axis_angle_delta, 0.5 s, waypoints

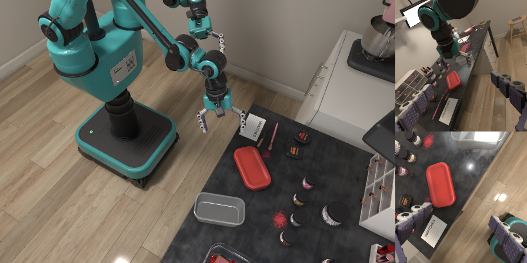R 683 -166 145, 31 -8 -95, -91 -32 -27, 116. L 510 0 262, 56 -76 -34, -83 -47 -31, 116. Camera 829 -700 886, -24 53 -81, 87 48 5

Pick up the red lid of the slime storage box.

right position: 10.7 2.6 -6.1; rotation: -0.76 0.07 0.64 34.4
left position: 0.0 0.0 0.0; rotation: -0.57 -0.46 -0.68 0.1
